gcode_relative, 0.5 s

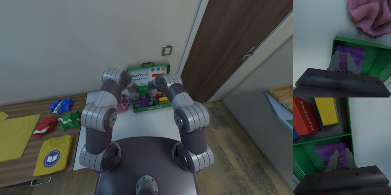R 497 -35 90, 1 5 -100, -98 -20 -2, 21. L 469 84 91, 3 -4 -100, 98 20 2, 21. Base. Head 0 54. Camera 16 0 834, 58 0 -81, 0 -100 0

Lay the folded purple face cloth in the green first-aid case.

T1 G91 G1 X-2.7 Y-16.9 Z42.5
T2 G91 G1 X-11.2 Y19.8 Z42.4
